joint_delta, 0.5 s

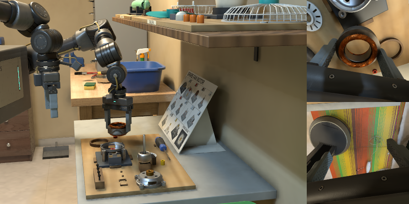R joints 147 37 -125 126 -67 37 -37, 412 -271 255, 0 0 -100, 50 -87 0, 110. L joints 111 4 -113 88 -70 23 -115, 540 53 109, -1 0 -100, -95 32 1, 79. Torso joints 654. Base. Camera 915 -1448 558, -15 96 -22, 99 15 -1

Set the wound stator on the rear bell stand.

R500498501500501500502500 L496345496326491562491486 B500500500
